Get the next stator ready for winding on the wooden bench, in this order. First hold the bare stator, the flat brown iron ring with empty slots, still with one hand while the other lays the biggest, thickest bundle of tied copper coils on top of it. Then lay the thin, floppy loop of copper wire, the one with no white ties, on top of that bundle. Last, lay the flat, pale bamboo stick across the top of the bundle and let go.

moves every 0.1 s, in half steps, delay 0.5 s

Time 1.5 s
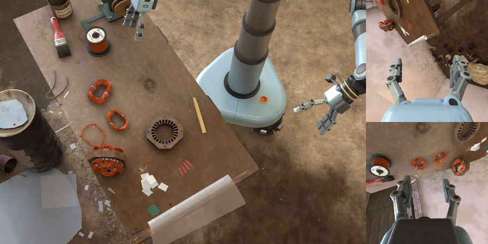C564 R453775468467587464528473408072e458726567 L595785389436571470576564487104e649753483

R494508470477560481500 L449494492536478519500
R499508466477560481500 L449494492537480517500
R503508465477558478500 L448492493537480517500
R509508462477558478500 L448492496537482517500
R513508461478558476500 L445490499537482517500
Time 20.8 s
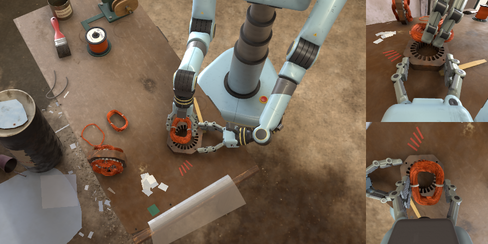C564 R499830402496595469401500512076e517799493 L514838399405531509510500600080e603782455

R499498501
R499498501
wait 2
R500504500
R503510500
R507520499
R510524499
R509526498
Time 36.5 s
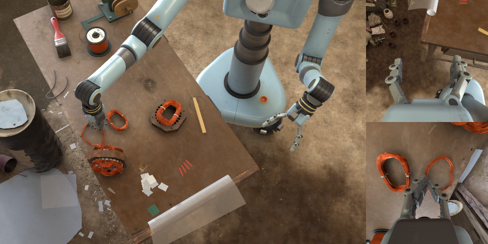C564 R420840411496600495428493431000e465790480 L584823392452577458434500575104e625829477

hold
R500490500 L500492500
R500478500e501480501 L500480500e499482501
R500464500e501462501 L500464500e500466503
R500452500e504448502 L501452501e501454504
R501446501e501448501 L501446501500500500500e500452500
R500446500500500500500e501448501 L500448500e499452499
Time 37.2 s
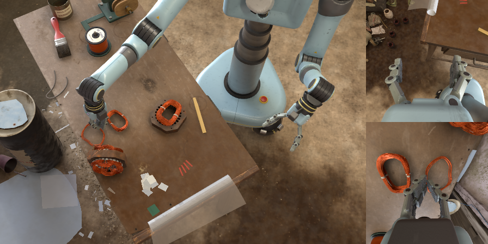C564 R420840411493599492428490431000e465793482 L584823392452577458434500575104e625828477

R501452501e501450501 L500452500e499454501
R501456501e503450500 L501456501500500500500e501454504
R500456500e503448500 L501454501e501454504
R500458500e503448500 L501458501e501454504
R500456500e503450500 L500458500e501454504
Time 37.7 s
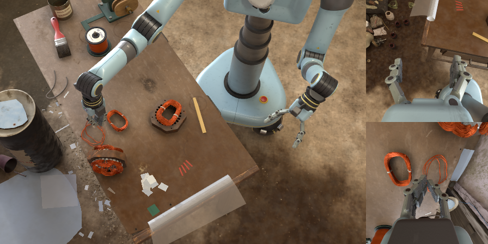C564 R420829410493599492428489431000e466781482 L584812392452576457434500575104e625818476

R500456500e503450500 L500456500e500454503
R500456500e503450500 L501458501e501454504
R501458501e503450500 L501460501e501456504
R501456501e501450501 L501456501e500454503
R500456500e501450501 L500456500e500454503
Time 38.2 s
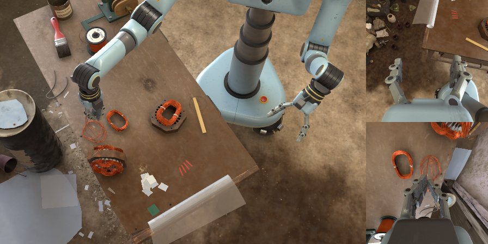C564 R420818411493599492428489431000e467768482 L584801392452576457434500575103e625806477

R499456501e503448500 L500456500e500454503
R499458501e503448500 L500458500e500454503
R500456500e503448500 L500456500e500454503
R501464501e503450500 L501464501e503456506
R501474501e503460500 L501476501e502464509
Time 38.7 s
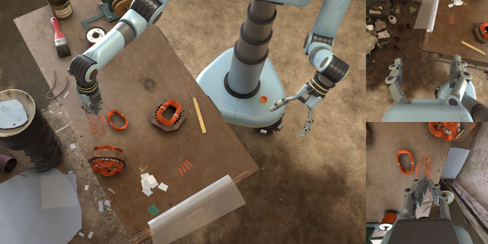C564 R420808411493599492428490431000e467755481 L584790392452576457434500575104e625795477

hold
hold
hold
hold
hold
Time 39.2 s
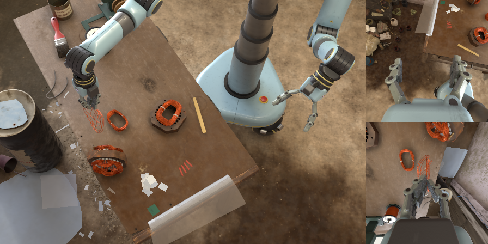C564 R420798411493599492428490431000e468743481 L584781392452576457434500575103e626784478

hold
hold
R513500502497498503500
R529500506491496505500
R558506510485494511500
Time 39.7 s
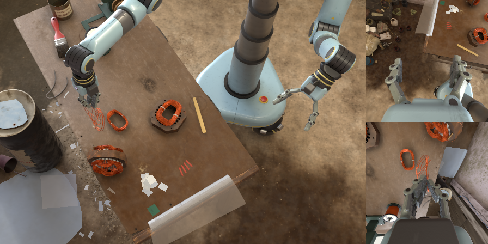C564 R420797411493599492428490431000e468742481 L584780392452576457434500575104e626784479

R580508514481490515500
R600512517480488513500
R608512518483488511500
R611512518488486505500
R611514515493486501500
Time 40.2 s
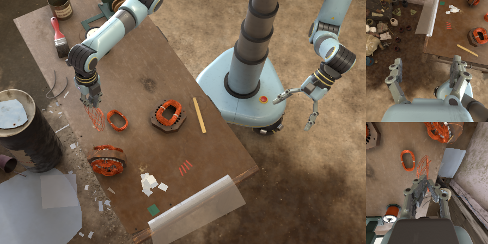C564 R423797411491599488430485431000e469752488 L584780392452576457434500575104e626784479

R611514515499486499500
R612514517504488499500
R611512515509488498500
R604512513510488499500
R586510511511490501500
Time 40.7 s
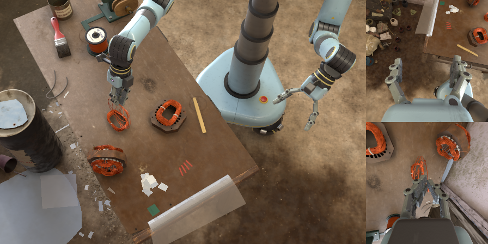C564 R448800415483595473439468427000e481772503 L584780392452576457434500575104e626784479

R566506507510492502500
R537502505
R515502502
hold
hold
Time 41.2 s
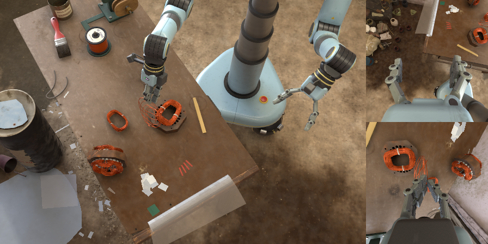C564 R475803419487596475447472420000e500780503 L584780392452576457434500575104e626784479

hold
hold
hold
R499494501
R501486501
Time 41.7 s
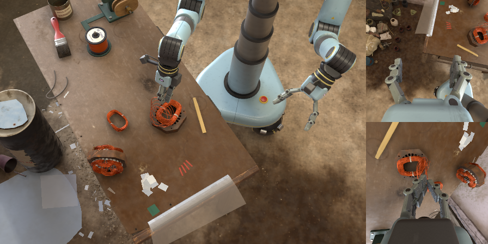C564 R481804419487597478449474418000e505781502 L584780392452576457434500575104e626784479

R503478503499500501500
R505474506494500503500
R511472512493500504500
R513474515491500505500
R513478515491500505500
R511484512494500505500
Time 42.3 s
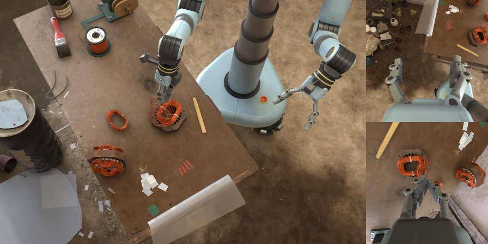C564 R481802420486597478449474418000e505781502 L584780392452576457434500575104e626784479

R507490507497500503500
hold
hold
hold
hold
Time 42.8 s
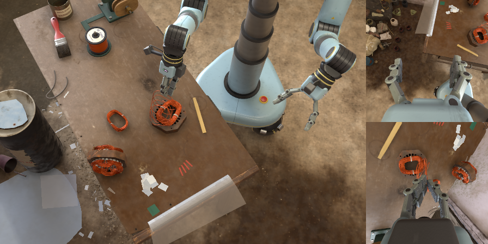C564 R484796423483594471450467420000e509783505 L584780392452576457434500575104e626784479

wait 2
L500498500
R500490500e501492501 L500490500e499490499
R500476500e501478501 L500476500e500476500
R500458500e501462501 L501458501e500460500
R501448501e501454499 L500446503e500452497
R501444501e500452497 L501444501e499450496
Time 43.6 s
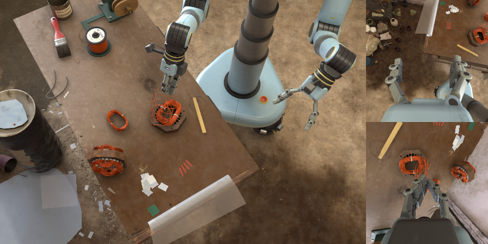C564 R484796423482594471450466420000e510783505 L584780392452576457434500575104e626784479

R500446500e500454497 L500448500e499452496
R500452500e500456500 L500454500e500454500
R500458500e501456504 L499458501e500456503
R500458503e501456504 L500458503e500454503
R500456503e500456503 L501456501e501454501
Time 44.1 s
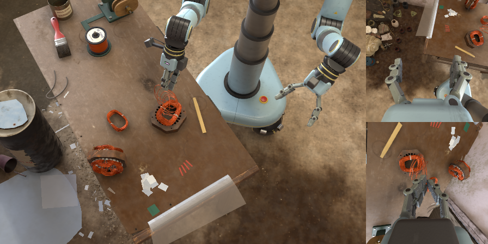C564 R485785423482594471450466420000e510774504 L584770392452576457434500575104e626774478

R500456500e501456501 L501456501e500454500
R500460500e503456503 L500460500e501456501
R500468500e504458507 L500468500e501458507
R501482501e502474509 Le503472506
hold
